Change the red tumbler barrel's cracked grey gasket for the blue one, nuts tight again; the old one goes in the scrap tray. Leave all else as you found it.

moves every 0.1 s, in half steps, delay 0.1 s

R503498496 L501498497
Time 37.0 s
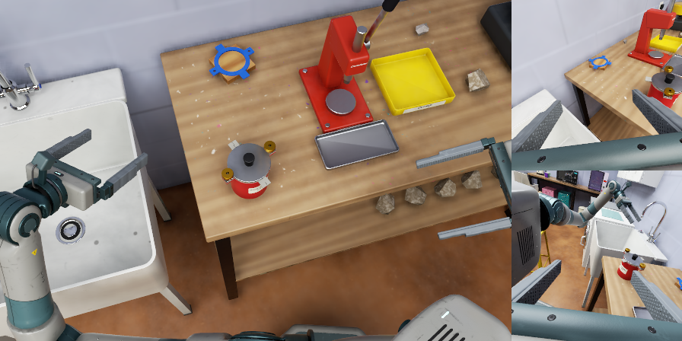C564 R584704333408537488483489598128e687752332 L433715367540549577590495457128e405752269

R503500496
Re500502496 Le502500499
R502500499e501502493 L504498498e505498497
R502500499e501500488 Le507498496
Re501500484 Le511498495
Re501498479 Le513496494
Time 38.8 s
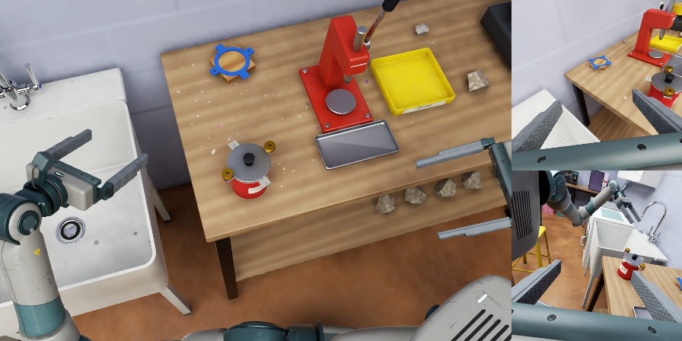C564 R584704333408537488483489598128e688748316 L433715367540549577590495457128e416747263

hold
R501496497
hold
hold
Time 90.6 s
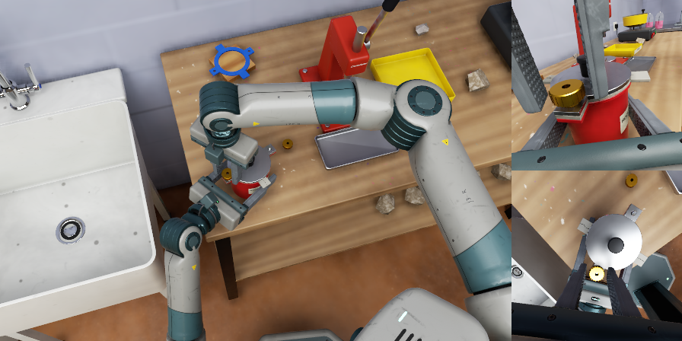C564 R489739362500600500580500440037e574676360 L506757377560525576578500438089e468789257

R502496499500572500500
hold
R502498499
R503498496500502500463
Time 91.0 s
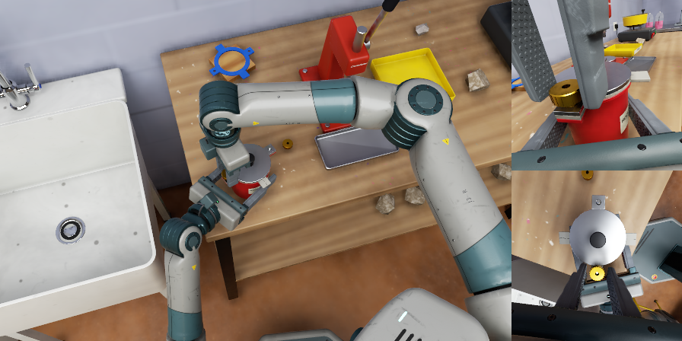C564 R489739362500600500548500413037e574675360 L506757377560525576578500438089e468789257

hold
R502498499
hold
R502498499501474502500
R502498499501430502500
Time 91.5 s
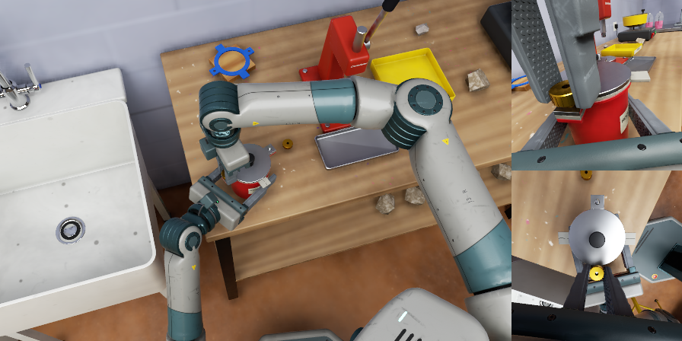C564 R489739362500600500548500412024e574675360 L506757377560525576578500438089e468789257

R502498499500390500500
R502498499502368499500
R502498499502362499500
R504498498500360500500
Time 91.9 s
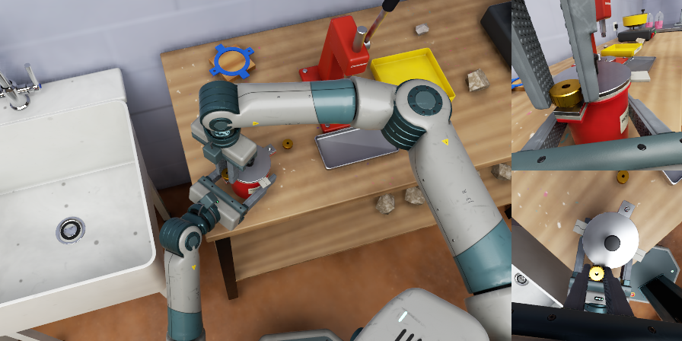C564 R489739362500600500585500448024e574675360 L506757377560525576578500438089e468789257

R504498498500358500500
R504498498500358500500
R504498498500358500500
R504498498500358500500
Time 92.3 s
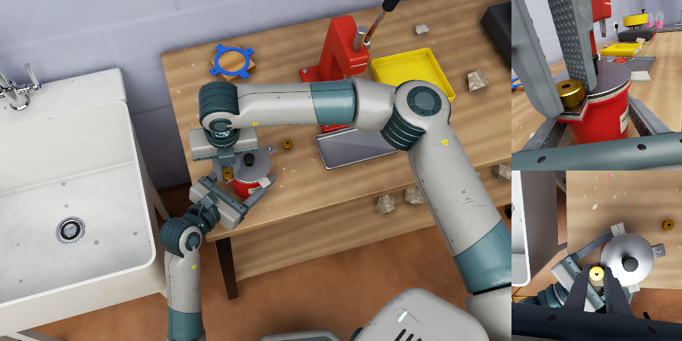C564 R489739362500600500596500528024e574676360 L506757377560525576578500438089e468789257

R504498498500358500500
R504498498500358500500
R504498498500358500500
R504498498500358500500
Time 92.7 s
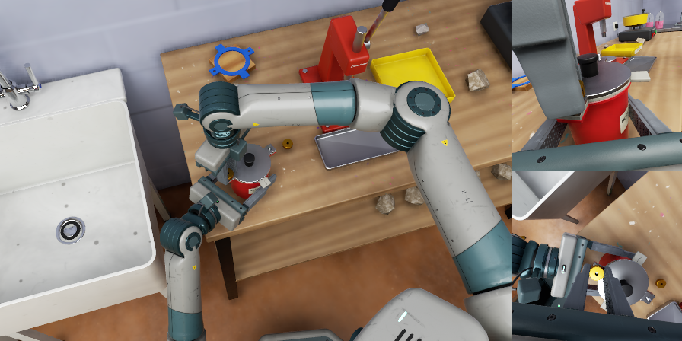C564 R489739362500600500543500590024e574677360 L506757377560525576578500438089e468789257

R504498498500358500500
R504498498500358500500
R502498499500358500500
R503498501500358500500
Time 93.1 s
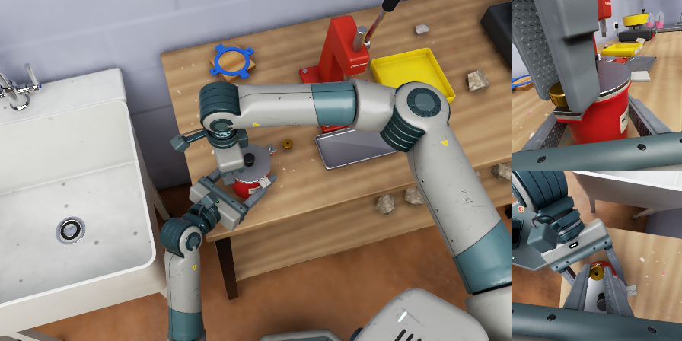C564 R489739362500600500462500593024e574677360 L506757377560525576578500438089e468789257

R503498501500358500500
R503500501502358499500
R504500498502358499500
R502500499502358499500
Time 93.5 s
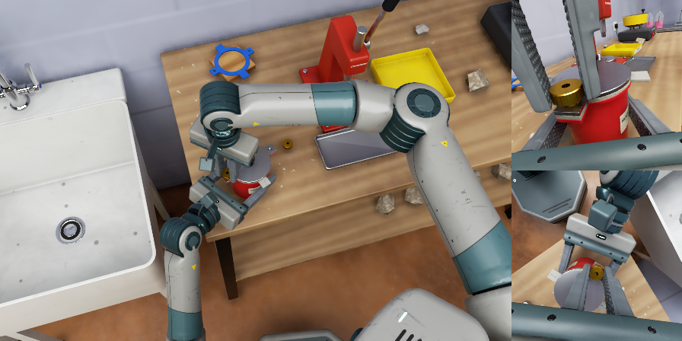C564 R489739362500600500406500534024e574678360 L506757377560525576578500438089e468789257

R503500501502358499500
R502500499500358500500
R502500499500358500500
R502500499500358500500
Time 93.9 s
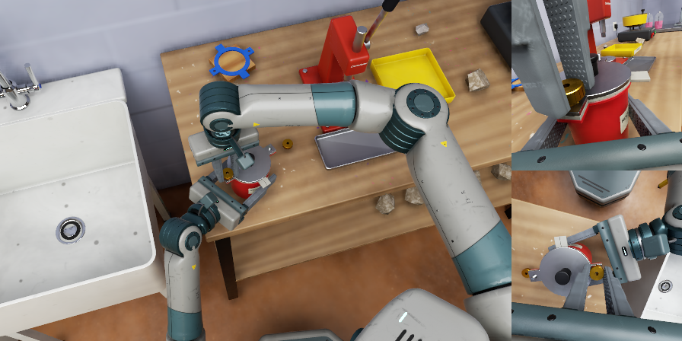C564 R489739362500600500412500453024e574678360 L506757377560525576578500438089e468789257

R502500499502382499500
R502500499502428499500
R502500499500468500500
hold
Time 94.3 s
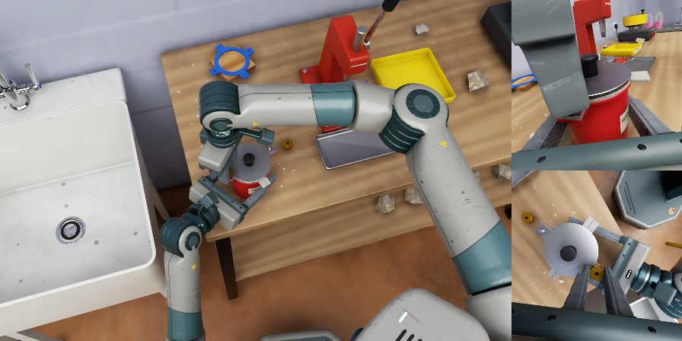C564 R489739362500600500465500407024e573678360 L506757377560525576578500438089e468789257

hold
hold
R502500499501500502513
hold
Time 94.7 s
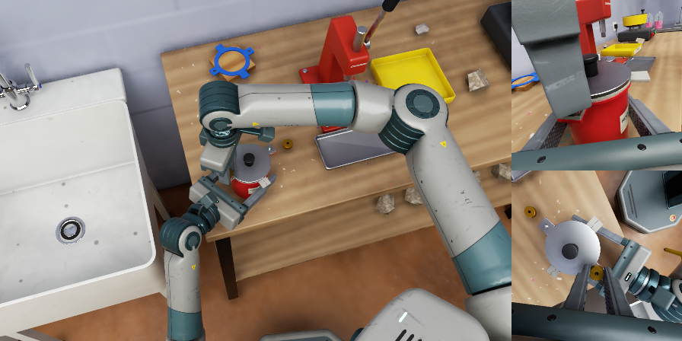C564 R489739362500600500467500406024e573678360 L506757377560525576578500438089e468789257

hold
hold
R503496496500508500500
R503498496500548500500e493508499
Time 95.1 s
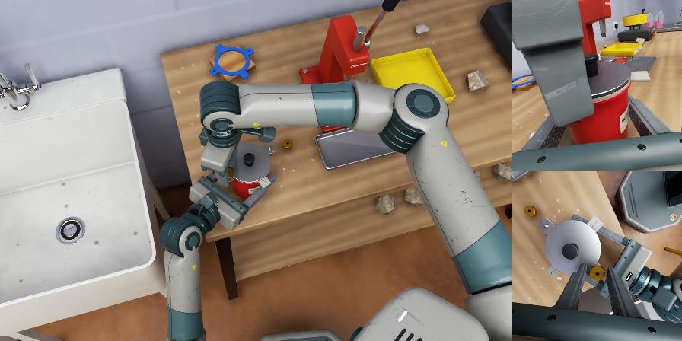C564 R489739362500600500467500406037e574679360 L506757377560525576578500438089e468789257

R504498498500592500500
R502498499500624500500
R502496499500636500500
R501496497500640500500
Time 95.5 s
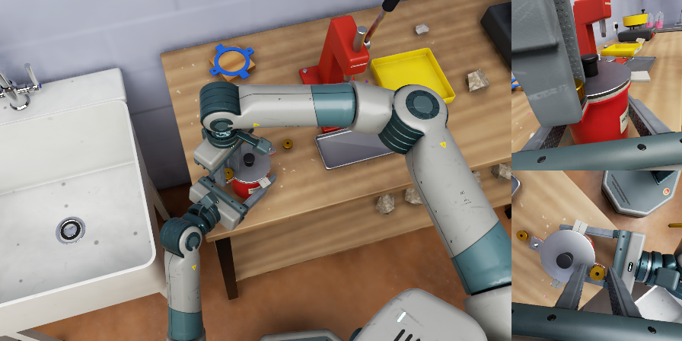C564 R489739362500600500431500428037e574679360 L506757377560525576578500438089e468790257

R503498496500642500500
R503498496500642500500
R504498498500642500500
R504498498500642500500
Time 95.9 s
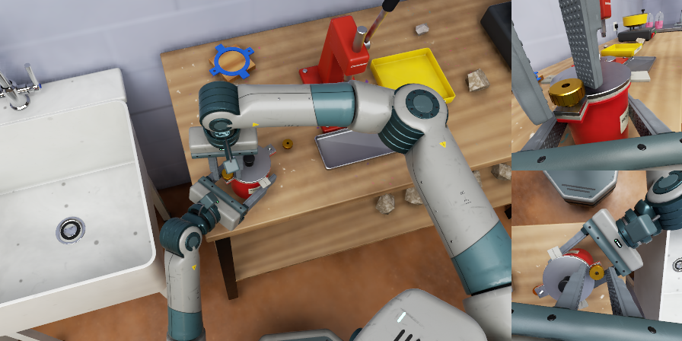C564 R489739362500600500400500502037e573678360 L506757377560525576578500438089e468790258

R502498499501642502500
R501498497501642502500
R501498497501642502500e503504501
R503498496500642500500
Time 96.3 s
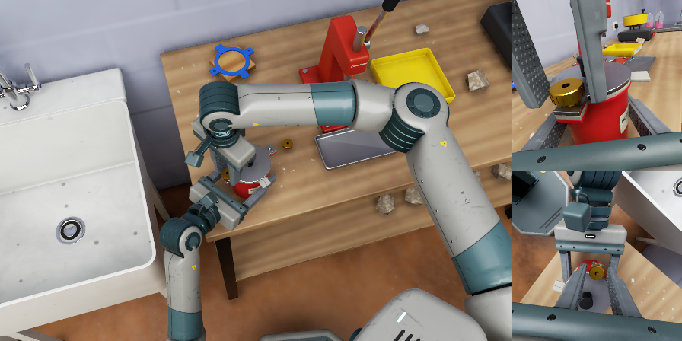C564 R489739362500600500435500576037e574678360 L506757377560525576578500438089e468790257

R504498498500642500500
R504498498500642500500
R502498499501642502500
R502498499501642502500
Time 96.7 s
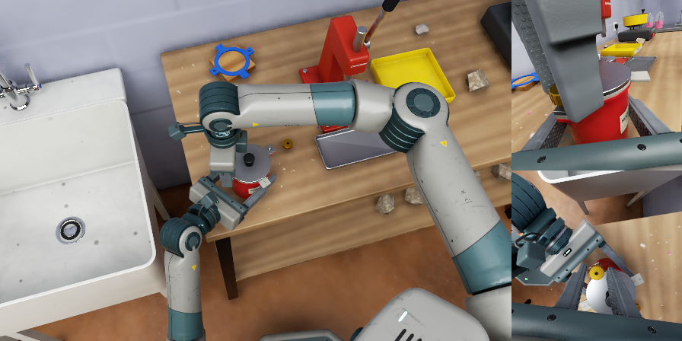C564 R489739362500600500512500599037e573678360 L506757377560525576578500438089e468789257

R501498497500642500500
R503498496500642500500
R503498496500642500500
R504498498500642500500
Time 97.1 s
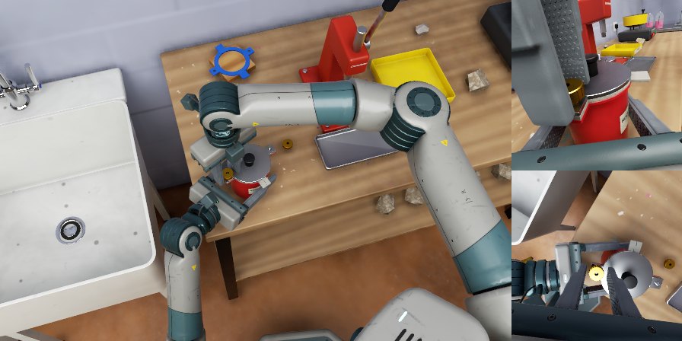C564 R489739362500600500582500557037e574677360 L506757377560525576578500438089e468789257

R504498498500642500500
R502498499500642500500
R502498499500642500500
R502496499500642500500e497500499
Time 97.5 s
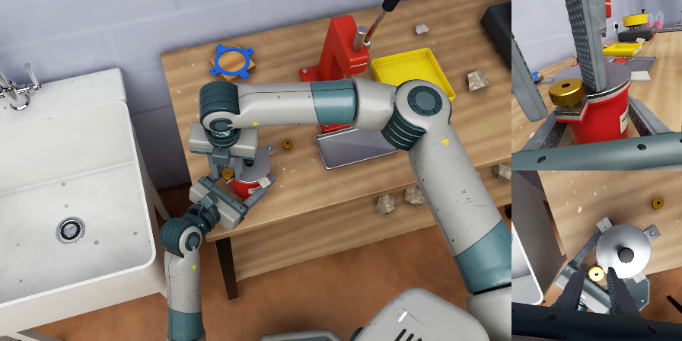C564 R489739362500600500597500477037e574676360 L506757377560525576578500438089e468789257

R503496496500634500500
R503496496500594500500
R503498496500550500500
R502498499
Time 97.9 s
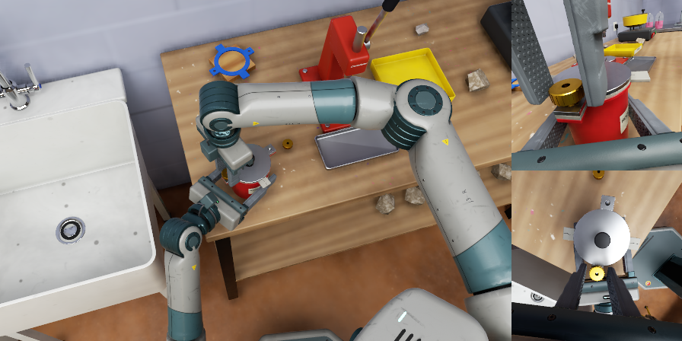C564 R489739362500600500555500416037e574675360 L506757377560525576578500438089e468789257

R502498499500504500463
hold
hold
hold
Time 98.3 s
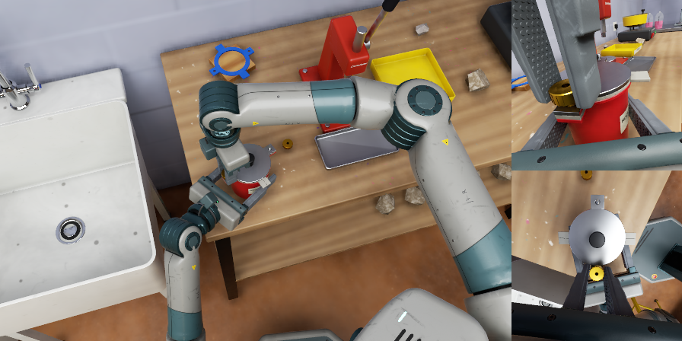C564 R489739362500600499548499412025e574675360 L506757377560525576578500438089e468789257

R502498499503492501500
R502498499503454501500
R502498499501410502500
R502498499500378500500
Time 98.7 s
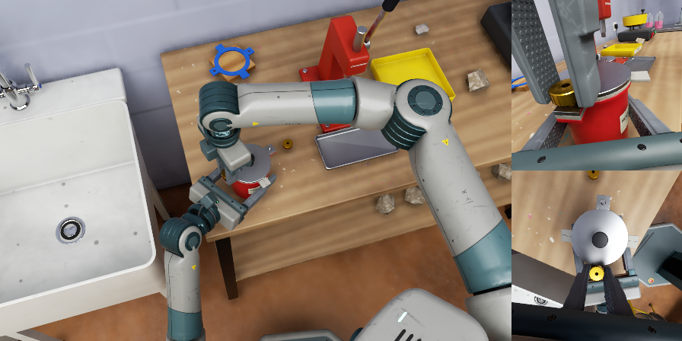C564 R489739362500600500567500425025e574675360 L506757377560525576578500438089e468789257

R502498499500364500500
R502498499500360500500
R504498498501358502500
R504498498501358502500
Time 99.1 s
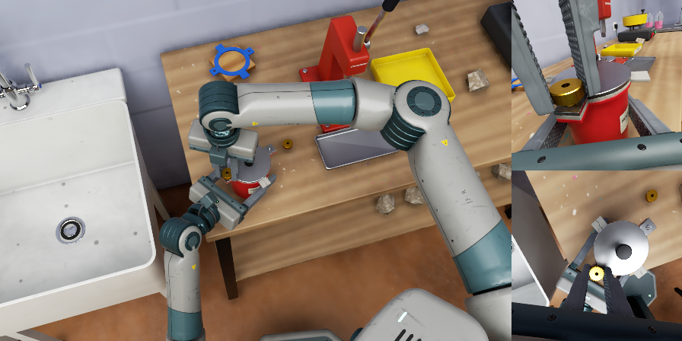C564 R489739362500600500599500486025e573676360 L506757377560525576578500438089e468789257

R504498498500358500500
R504498498500358500500
R504498498500358500500
R504498498500358500500
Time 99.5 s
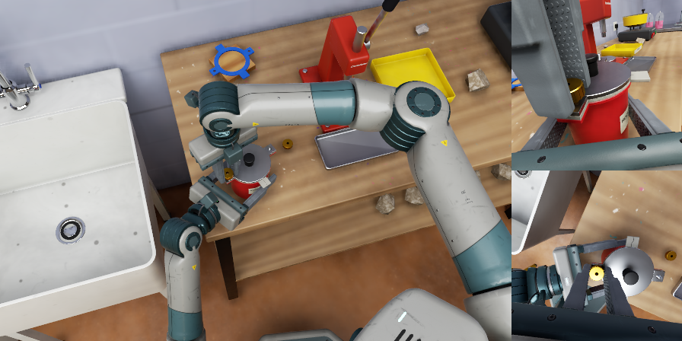C564 R489739362500600500569500572025e574677360 L506757377560525576578500438089e468789257

R504498498500358500500
R502498499500358500500
R502498499500358500500
R502498499500358500500
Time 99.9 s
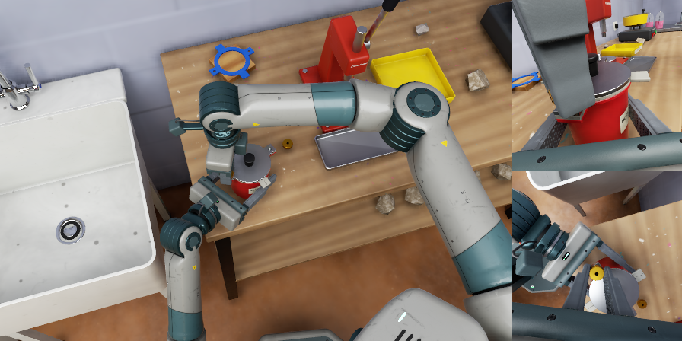C564 R489739362500600500493500600025e574677360 L506757377560525576578500438089e468789257

R504498498500358500500
R504498498500358500500
R504498498500358500500
R502500499500358500500
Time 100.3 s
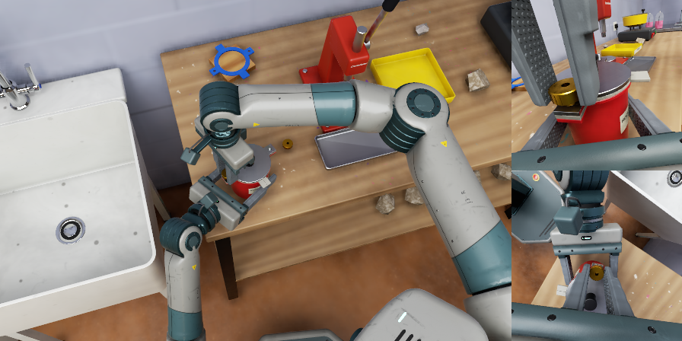C564 R489739362500600500428500569025e574678360 L506757377560525576578500438089e468789257

R503500501502358499500
R503500501502358499500
R503500501502358499500
R503500501500358500500
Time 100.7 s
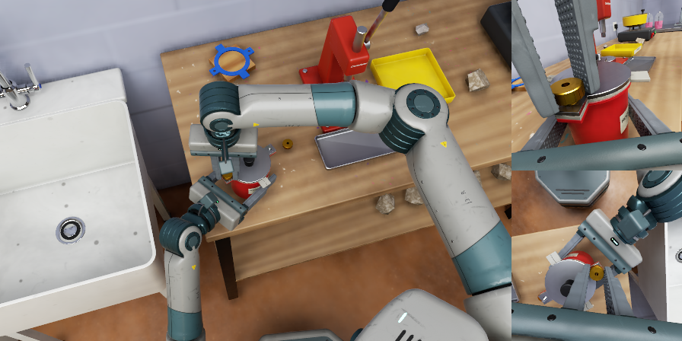C564 R489739362500600500402500482025e574678360 L506757377560525576578500438089e468789257

R502500499502358499500
R502500499502358499500
R502500499502364499500
R502500499500404500500
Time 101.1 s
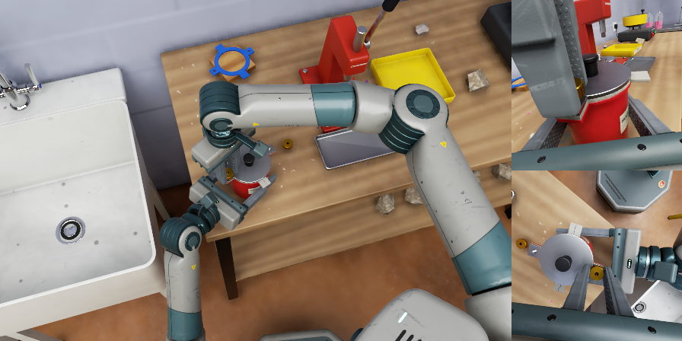C564 R489739362500600500438500421025e573679360 L506757377560525576578500438089e468789257

R502500499500448500500
hold
hold
hold
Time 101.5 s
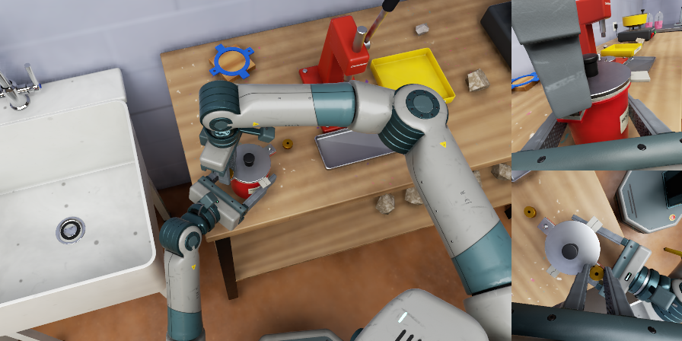C564 R489739362500600500467500406025e573679360 L506757377560525576578500438089e468789257

hold
R502500499502502499512
hold
hold
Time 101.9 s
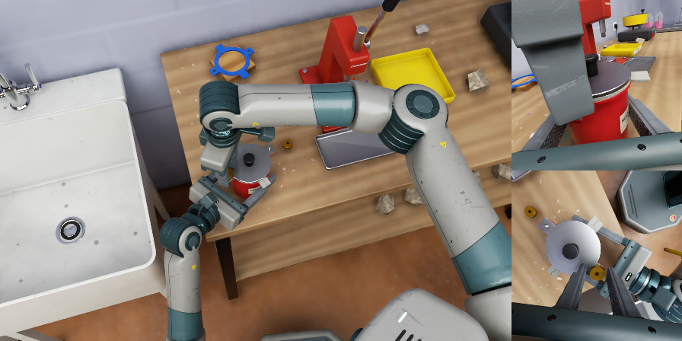C564 R489739362500600500467500406037e573679360 L506757377560525576578500438089e468789257

R503498496501500502500
R503496496501524502500
R504498498501570502500
R502498499500610500500
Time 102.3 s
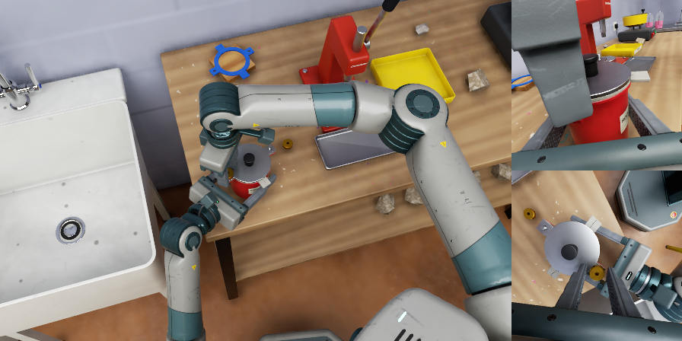C564 R489739362500600500460500408037e574679360 L506757377560525576578500438089e468789257

R502498499500632500500
R501498497500638500500e497508499
R503498496500642500500
R503498496499642503500
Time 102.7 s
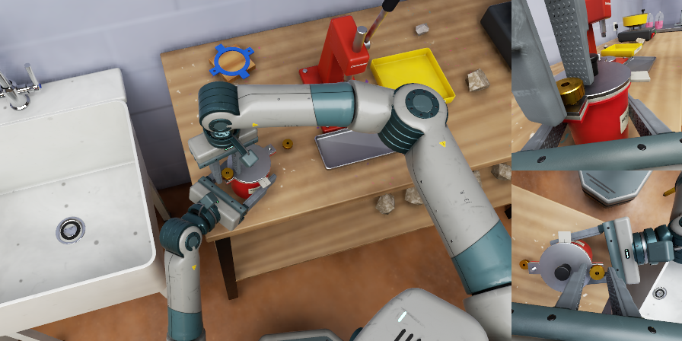C564 R489739362500600500408501461037e573678360 L506757377560525576578500438089e468789257

R504498498501642502500
R504498498501642502500
R502498499500642500500
R501498497500642500500
